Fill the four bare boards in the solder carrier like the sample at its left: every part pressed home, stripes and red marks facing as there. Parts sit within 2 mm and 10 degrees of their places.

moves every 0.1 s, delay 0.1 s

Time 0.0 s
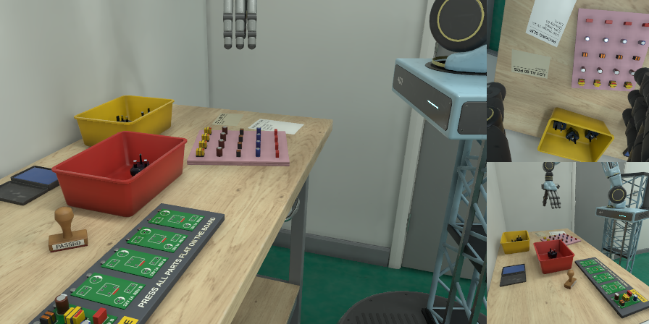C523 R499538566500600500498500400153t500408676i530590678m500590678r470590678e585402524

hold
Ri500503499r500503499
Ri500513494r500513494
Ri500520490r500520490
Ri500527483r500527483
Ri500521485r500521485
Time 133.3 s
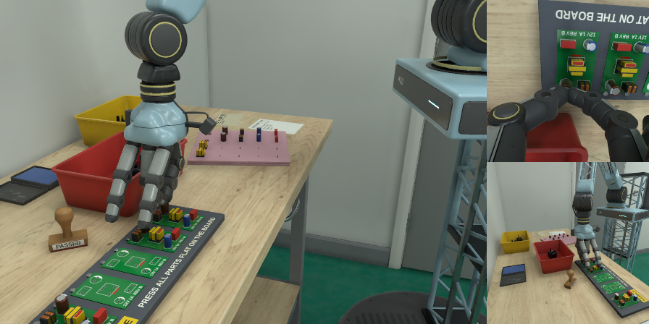C523 R463592436498600495467494406000t500489675i530618662m500507675r470618662e527433479

R500503501t500504498i500500501m500494498r500499500
R500498501t500514493i500496504m500481491r500493506
R500492501t500522488i500493506m500470482r500492506
R501486500i500492506r500492506
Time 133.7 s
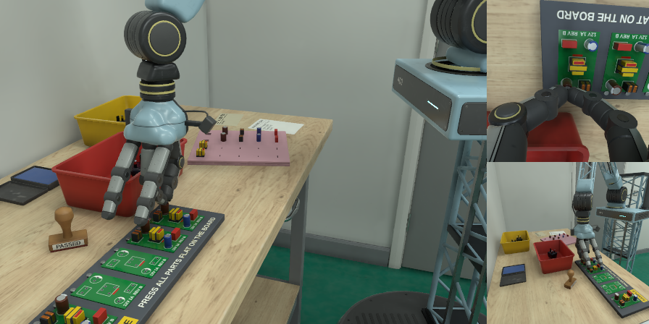C523 R463592437498600495467495406000t500489675i530623659m500507677r470621660e528433479

R501484500i500492506r500492506
R500487500i500492506r500492505
R500492500i500492505r500492505
R500496500i500492505r500492505
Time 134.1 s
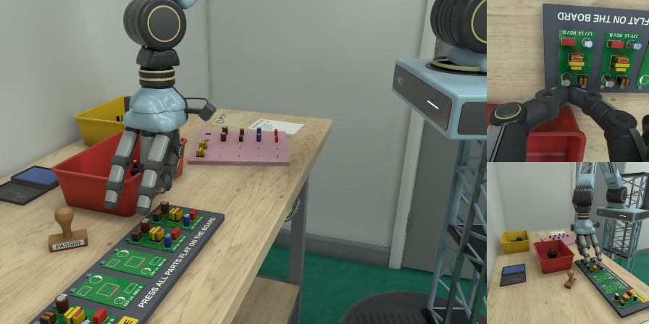C523 R463586437498600495467494406000t500490675i530613666m500507676r470611667e531430480

Ri500492505r500492505
Rt500515492i500492505m500478488r500492505
Rt500509495i500492505m500486493r500491504
R500499500500499500500t500505497i500493503m500491496r500493503
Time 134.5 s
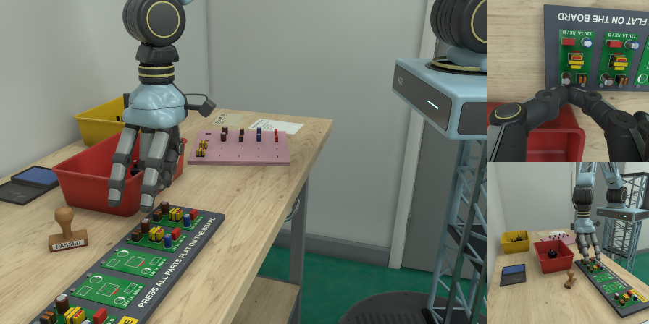C523 R463585437498600495467495406000t500490675i530603673m500507676r470601673e531429480

R501493504500497500500t500500498i500503498m500498498r500504498
R502486511500495500500t500491500i500515491m500509501r500520489
R505483521500490500500t500485501i500516490m500517502r500522487
R507486531500485500500i500516489m500516502r500521485
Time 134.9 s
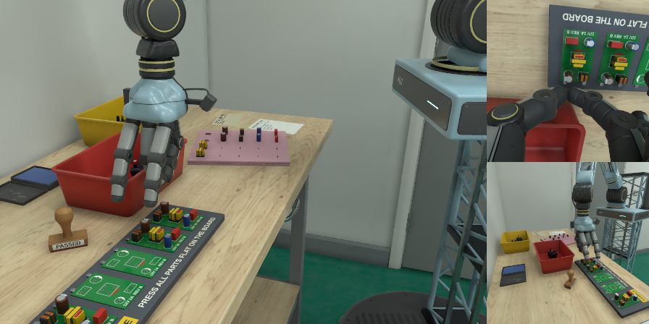C523 R464581438498600495471495404000t500487674i530604672m500509676r470604672e533427483

R509489541500479500500t500492501i500515489m500509501r500511491
R511492549500475499500r500506494
R511495553500473499500
R511497553500473500500
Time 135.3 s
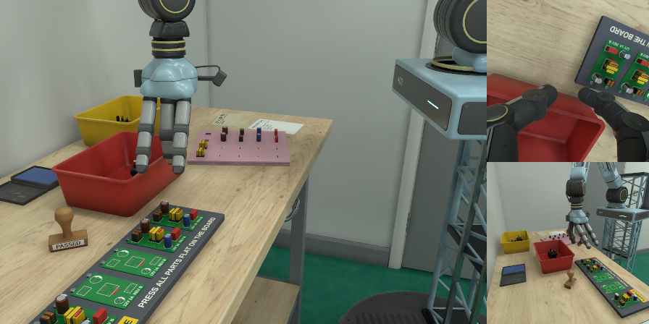C523 R468576455500600495501495400026t500474676i530623659m500524678r470623658e538423497

R512499554500472500500t500501500m500499500
R513499556500471500500
R513500557501471499500
R512500556501471499500t500501500m500499500
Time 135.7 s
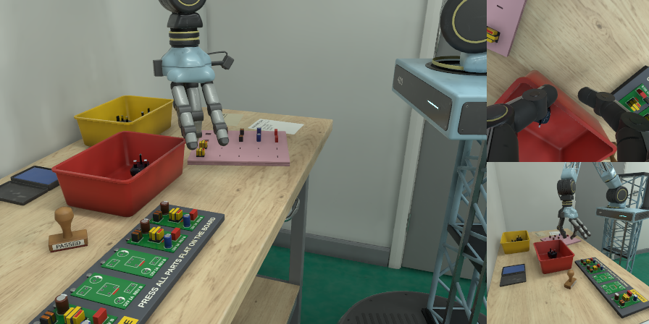C523 R473575479502600495543495410025t500475676i530624657m500523678r470624657e544421515

R512501555500471500500
R513501556500471500500
R513504556500472500500
R512510555501472500500
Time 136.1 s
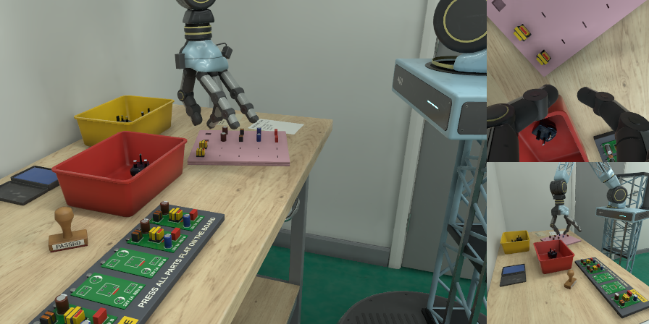C523 R478575504504600496578495437024t500475676i530624657m500522678r470624657e551422533

R512517554501472499500
R512523551500473499500
R510525544500477500500
R508525535501482501500
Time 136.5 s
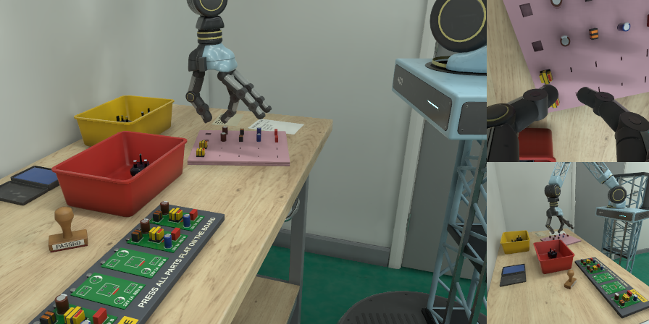C523 R484582527505600498597494475024t500475676i530624657m500522678r470624657e556428550

R505520523501487500500
R503514514501492500500
R501507507
hold
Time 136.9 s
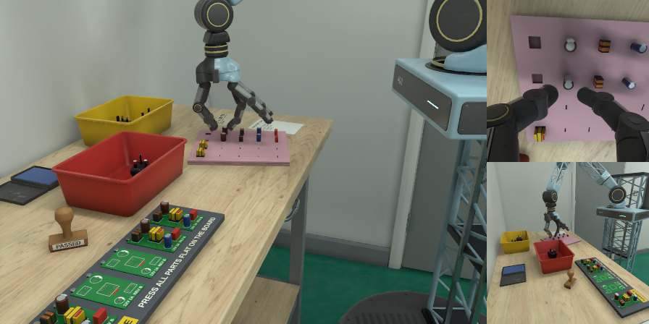C523 R486591539505600499600495496024t500476676i530624657m500522678r470624657e556434558

hold
R501504498
R501509497
R501510498
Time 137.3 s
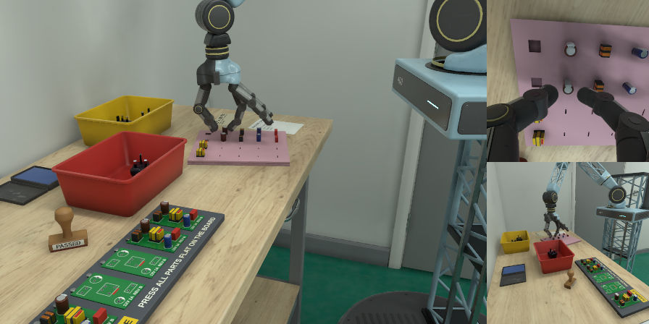C523 R487592539505600500600495496024t500476676i530624657m500522678r470624657e556434558

R500509500
R500506500
R500503500
hold
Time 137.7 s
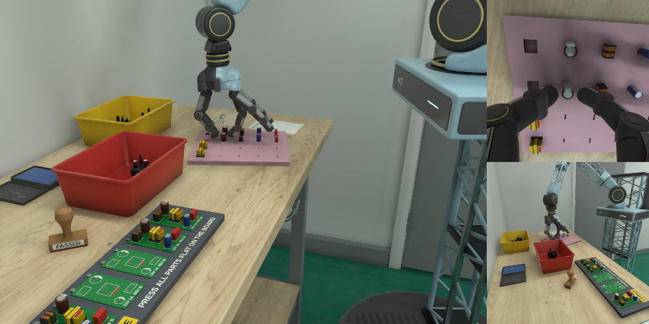C523 R487596539505600500600495496024t500476676i530624657m500522678r470624657e553437558

hold
hold
R500501500t500503500m500496500
Rt500505500m500495500
R500501500m500495500
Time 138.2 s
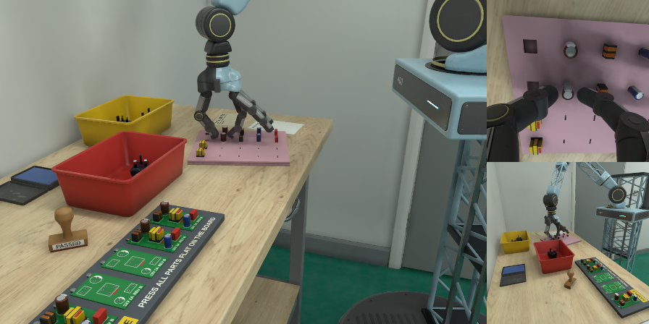C523 R487597539505600500600495496022t500476676i530624657m500521678r470624657e553437558

Rt500505500m500495500
Rt500505500m500495500
Rt500501500m500497499r500500501
R500499499t500503498i500497503m500493497r500498502
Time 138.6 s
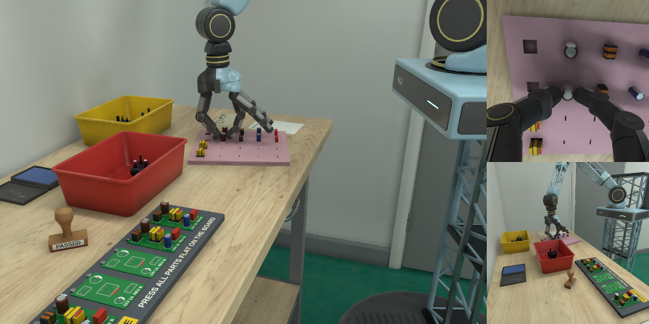C523 R487597539505600500600495496013t500481676i530624657m500517679r470625656e553437558

R500496499t500504498i500493506m500492496r500493506
R500489500t500506498i500493506m500491497r500490508
R500485500i500492506m500492497r500494505
R501489500i500492506r500498502
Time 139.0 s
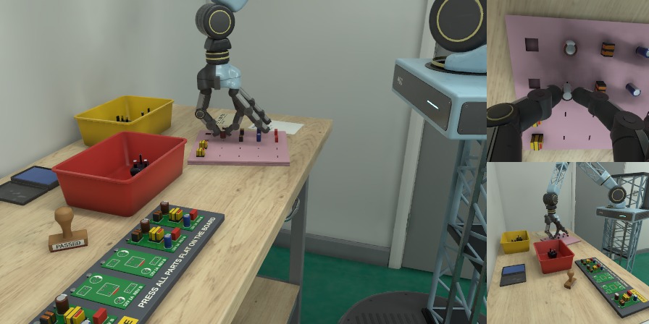C523 R487594539505600500600495496012t500481676i530618663m500516678r470613667e554436558

Ri500492506
R500500500i500492505r500499500
hold
R500497499r500497502
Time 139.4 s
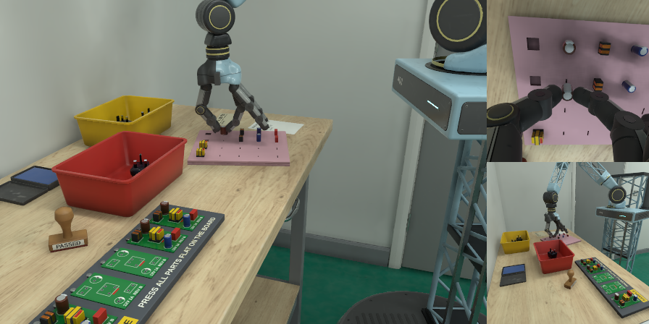C523 R487592539505600500600495496012t500481676i530608670m500516678r470611668e556434558

R499484496i500496502r500494504
R498471491i500495503
R496469483500501500500
R493476474500502500500i500496502
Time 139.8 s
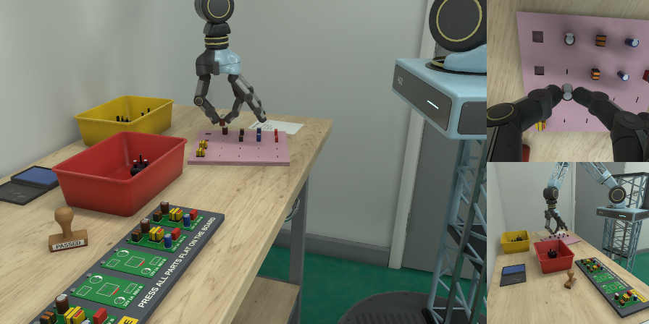C523 R486583536505600500600495496012t500481676i530603673m500516678r470606671e559430556

R490482464500502500500
R488485456500503499500
R488488452500503499500
R487491451499503500500
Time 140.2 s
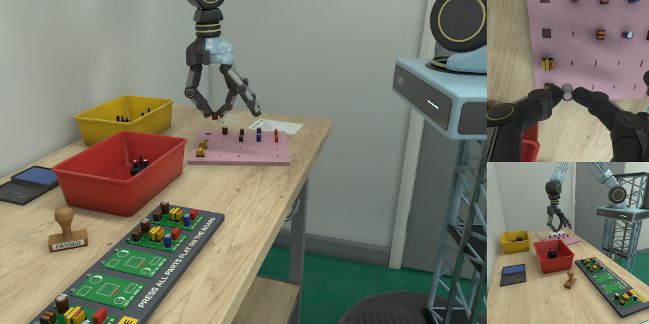C523 R482576519505600500600495492012t500481676i530600674m500516678r470605672e557425547

R487493451499503500500
R487496451500503500500
R486498450500503500500
R487499450499503500500
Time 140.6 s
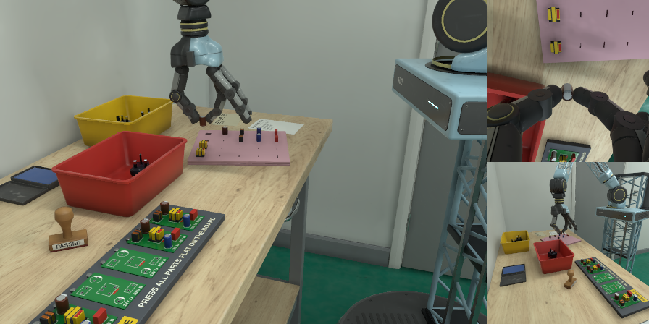C523 R476573498506600500599495487012t500481676i530600674m500516678r470605672e550425537

R488500451499503501500
R487500451500503501500
R487500450500503500500
R487500450500503500500
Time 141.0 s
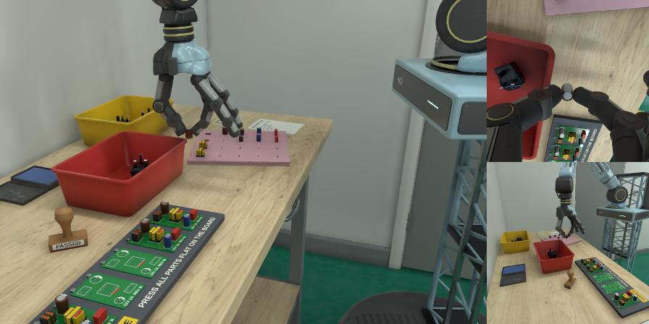C523 R470573476505600499598495482012t500481676i530600674m500516678r470605672e541427526

R487500451499503501500
R487500450499503501500
R487499450500503500500
R487500450500503500500
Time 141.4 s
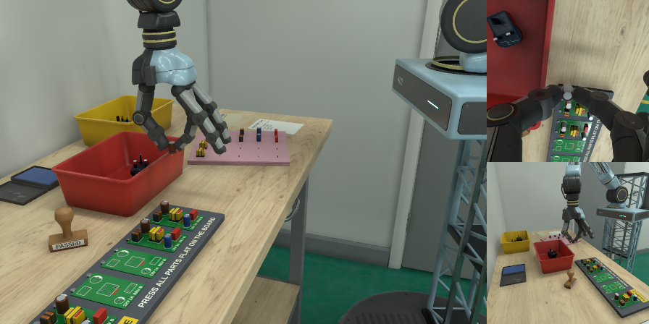C523 R465573454505600499597495478012t500481676i530600674m500516678r470605672e532431514

R487500451500503500500
R487500451500503501500
R487504451499503501500
R487509451499503501500
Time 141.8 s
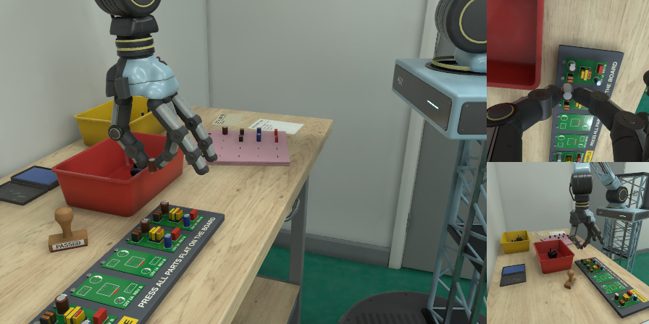C523 R459573432505600499596495473012t500481676i530600674m500516678r470605672e524437500

R487516452500503500500
R488521454500503500500
R490523461
R492521470499502501500
